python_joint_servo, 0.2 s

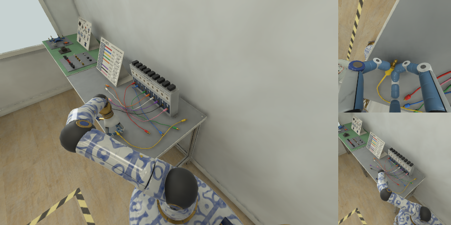R joints 147 -68 124 79 52 71 55, 576 9 863, -16 -2 -99, 9 -100 1, 6, tips 0 -18 132, 5 5 132, -6 5 132. Torso joints 571. Base. Head -42 48. Camera -1 98 1594, 50 -45 -74, -67 -74 0
arm.servo_j([2.572, -1.185, 2.171, 1.384, 0.915, 1.234, 0.959])
arm.gripper.move(0.006)
arm.move_thumb(0.000, -0.018, 0.132)
arm.move_index(0.005, 0.005, 0.132)
arm.move_middle(-0.006, 0.005, 0.132)
torso.move(0.571)
base.move(0.000, 0.000, 0.000)
head.move(-0.734, 0.837)

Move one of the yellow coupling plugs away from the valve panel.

arm.servo_j([2.579, -1.201, 2.179, 1.385, 0.935, 1.212, 0.962])
arm.gripper.move(0.000)
arm.move_thumb(0.000, -0.011, 0.128)
arm.move_index(-0.004, -0.003, 0.124)
arm.move_middle(0.003, -0.002, 0.124)
